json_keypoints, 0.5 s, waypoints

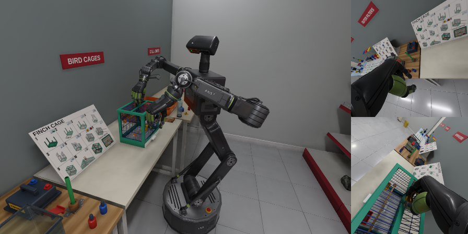R 418 -105 279, 4 -1 -100, 55 84 2, 16, tips 14 31 124, 21 60 125, 4 65 126, -13 59 121, -28 61 110. L 376 411 353, -1 0 -100, -100 1 1, 10, tips 15 -29 125, 15 -64 126, 6 -43 74, -9 -40 66, -22 -39 60. Base. Camera 461 1068 691, -22 -88 -41, -97 23 5
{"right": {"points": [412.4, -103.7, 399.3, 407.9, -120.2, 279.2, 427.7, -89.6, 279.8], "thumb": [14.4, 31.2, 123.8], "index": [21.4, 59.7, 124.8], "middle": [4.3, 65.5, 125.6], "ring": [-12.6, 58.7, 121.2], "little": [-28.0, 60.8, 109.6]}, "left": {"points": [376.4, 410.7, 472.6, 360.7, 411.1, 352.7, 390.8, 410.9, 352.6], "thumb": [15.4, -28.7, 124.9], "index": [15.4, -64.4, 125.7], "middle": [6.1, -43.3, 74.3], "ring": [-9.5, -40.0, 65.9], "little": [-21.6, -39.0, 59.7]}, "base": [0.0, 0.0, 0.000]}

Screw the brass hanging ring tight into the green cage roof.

{"right": {"points": [412.1, -103.7, 400.7, 412.3, -113.3, 280.7, 424.9, -97.8, 281.1], "thumb": [16.8, 45.7, 119.5], "index": [20.8, 55.7, 123.4], "middle": [4.2, 53.4, 120.6], "ring": [-12.6, 57.7, 121.2], "little": [-28.0, 58.8, 109.6]}, "left": {"points": [376.3, 410.3, 472.8, 360.8, 410.8, 352.8, 390.6, 410.6, 352.7], "thumb": [14.9, -27.9, 124.9], "index": [15.3, -64.1, 125.6], "middle": [6.0, -43.0, 73.8], "ring": [-9.5, -40.0, 66.0], "little": [-21.5, -39.0, 59.8]}, "base": [-0.1, 0.0, 0.000]}
